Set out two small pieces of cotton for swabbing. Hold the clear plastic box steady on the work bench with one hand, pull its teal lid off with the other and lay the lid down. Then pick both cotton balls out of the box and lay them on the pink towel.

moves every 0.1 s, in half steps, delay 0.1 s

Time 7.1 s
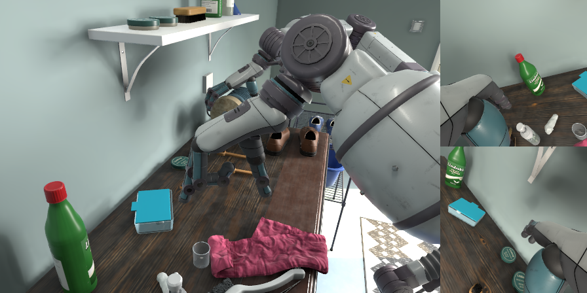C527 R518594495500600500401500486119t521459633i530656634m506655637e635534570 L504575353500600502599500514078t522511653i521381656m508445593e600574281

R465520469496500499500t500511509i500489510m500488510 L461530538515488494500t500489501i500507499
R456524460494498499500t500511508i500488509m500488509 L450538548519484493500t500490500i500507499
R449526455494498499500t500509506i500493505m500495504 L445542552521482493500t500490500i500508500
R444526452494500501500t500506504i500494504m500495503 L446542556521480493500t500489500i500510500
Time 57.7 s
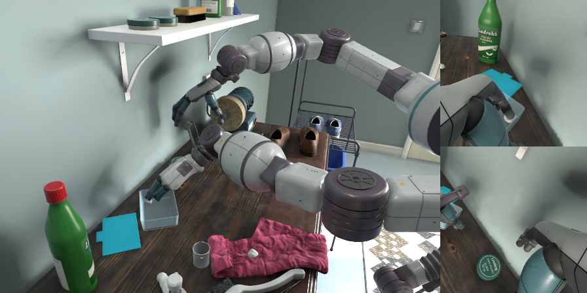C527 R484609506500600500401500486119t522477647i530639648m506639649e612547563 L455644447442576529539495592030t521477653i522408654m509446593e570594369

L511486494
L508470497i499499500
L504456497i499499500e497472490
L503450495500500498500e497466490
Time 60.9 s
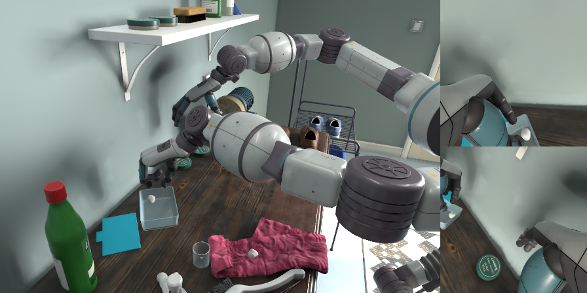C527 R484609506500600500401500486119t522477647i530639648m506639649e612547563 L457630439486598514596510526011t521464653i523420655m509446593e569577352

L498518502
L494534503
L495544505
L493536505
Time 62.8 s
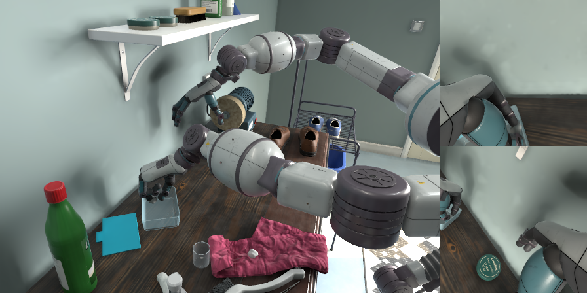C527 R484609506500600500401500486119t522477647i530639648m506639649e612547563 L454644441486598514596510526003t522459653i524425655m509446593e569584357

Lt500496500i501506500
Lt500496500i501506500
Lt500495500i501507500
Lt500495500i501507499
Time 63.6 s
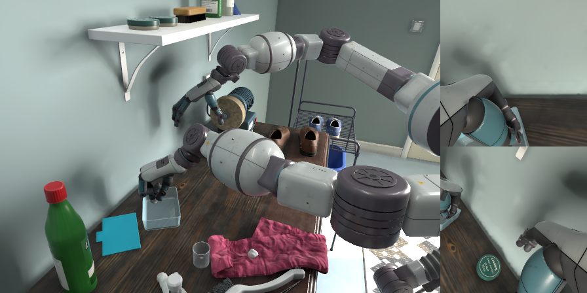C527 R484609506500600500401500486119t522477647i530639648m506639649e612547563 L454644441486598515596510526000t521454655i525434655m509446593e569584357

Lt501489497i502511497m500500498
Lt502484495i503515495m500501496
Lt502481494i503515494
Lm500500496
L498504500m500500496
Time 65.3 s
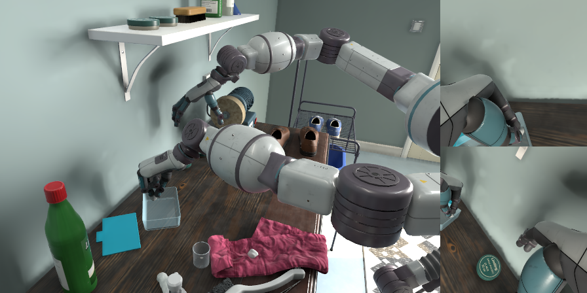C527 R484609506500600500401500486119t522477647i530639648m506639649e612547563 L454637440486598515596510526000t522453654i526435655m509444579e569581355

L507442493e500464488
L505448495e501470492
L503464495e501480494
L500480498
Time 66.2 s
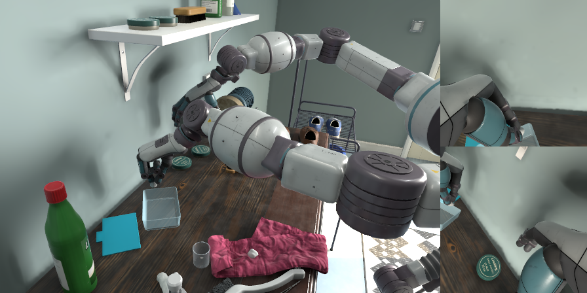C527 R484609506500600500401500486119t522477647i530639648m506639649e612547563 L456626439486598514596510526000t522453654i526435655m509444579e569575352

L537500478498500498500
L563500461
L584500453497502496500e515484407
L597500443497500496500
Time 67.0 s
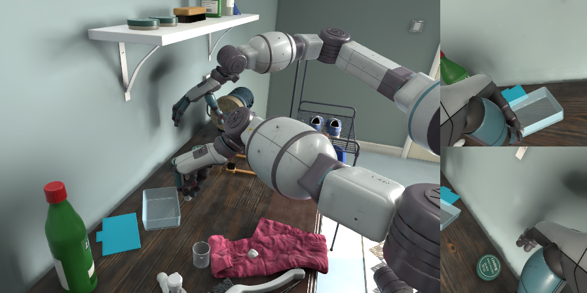C527 R484609506500600500401500486119t522477647i530639648m506639649e612547563 L488627420487598512596509526000t522453654i526434655m509444578e577571319

L603500443e535488420
L603500443497500494500e536488426
L601500443497500494500e538490428
L601502443495500493500e539492432
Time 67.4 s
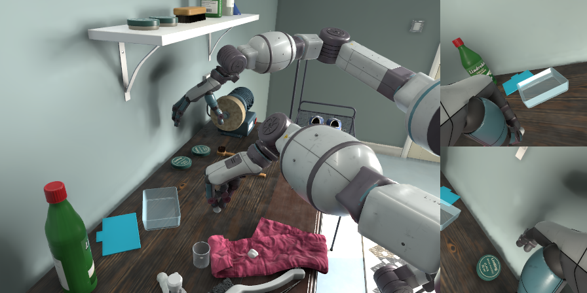C527 R484609506500600500401500486119t522477647i530639648m506639649e612547563 L509627409489599510596508526000t522453654i526434655m509444578e584569303

L601500443495500493500e543488431
L601500441e545488435
L601502443497500494500
L593512446495500495500
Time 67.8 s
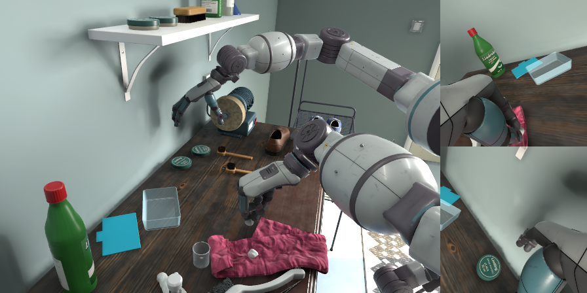C527 R484609506500600500401500486119t522477647i530639648m506639649e612547563 L529627397491599508596506526000t521453654i526434655m509444578e594567289

L580522456497500494500
L550538470497500494500e522510473
L522550487
L506552497
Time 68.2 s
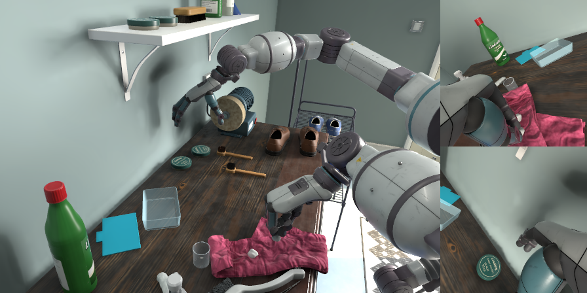C527 R484609506500600500401500486119t522477647i530639648m506639649e612547563 L541633390493600506597505525000t521453654i526434655m509444578e599570282

L502546500
L500526500
hold
hold
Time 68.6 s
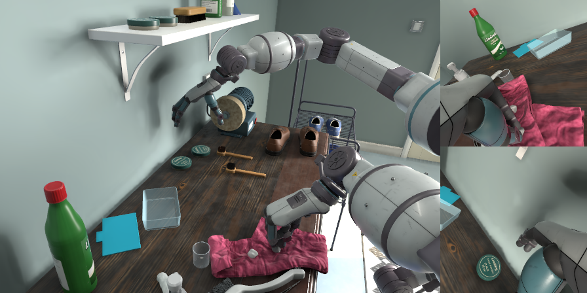C527 R484609506500600500401500486119t522477647i530639648m506639649e612547563 L541640390494600506597504525000t521453654i526434655m509444578e599574282

hold
L498498500t501484495
L498496500t501494497i500506498m500501503
L500488500t500513500i497485501m500500507
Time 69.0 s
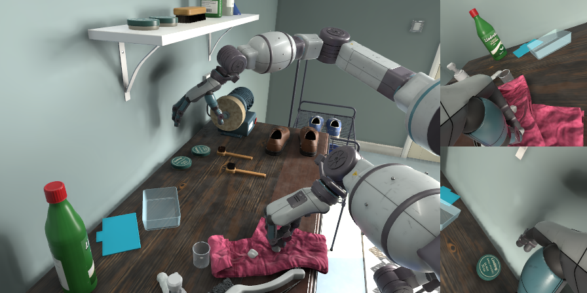C527 R484609506500600500401500486119t522477647i530639648m506639649e612547563 L541639391494600506597504525000t521453654i526434655m509444579e599574282

L502478500t500526499i496472499m500503511
L502454500t500527499i495469499m500501510e504472497
L504432499t500518499i497480498m500502505e506454499
L514410496i499493499m500500503e513448492
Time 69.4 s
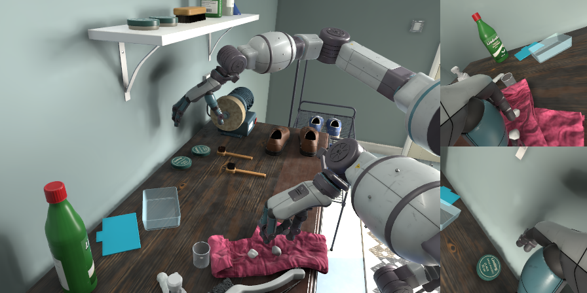C527 R484610506500600500401500486119t522477647i530639648m506639649e612547563 L541631390494600506597504525033t521479653i521405655m509447590e599569282

L527402490t500501500m500499503e521444489
Re502496500 L540404484e526448482
L542408484e528450484
L536430487e522466487
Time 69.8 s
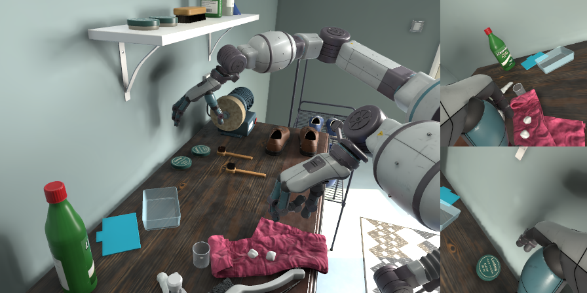C527 R484610506500600500401500487119t522477647i530639648m506639649e612546563 L548611388494600506597504525035t521480653i521404654m509446593e604558278

L523448493e515472494
L512474496
hold
hold
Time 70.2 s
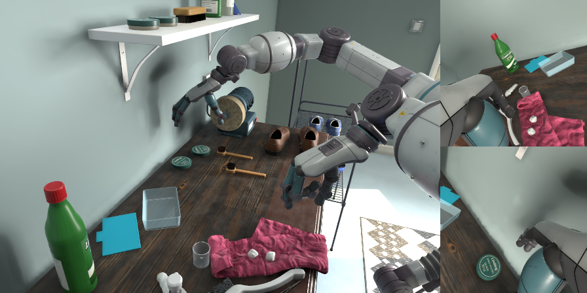C527 R484609506500600500401500486119t522477647i530639648m506639649e612546563 L552604387494600506597504525035t521480653i521404654m509446593e607555277

hold
hold
hold
hold
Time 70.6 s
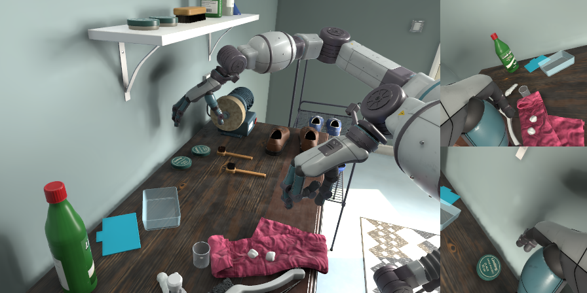C527 R484609506500600500401500486119t522477647i530639648m506639649e612546563 L552604387494600506597504525035t521480653i521404654m509446593e607555277

hold
hold
hold
hold
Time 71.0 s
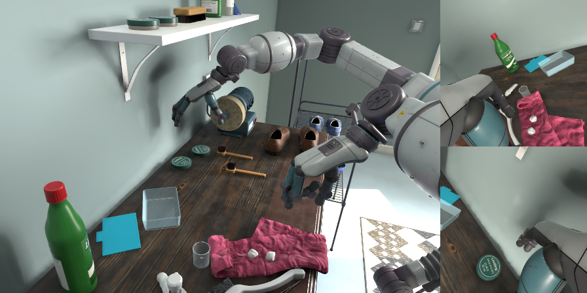C527 R484609506500600500401500486119t522477647i530639648m506639649e612546563 L552604387494600506597504525035t521480653i521404654m509446593e607555277

done
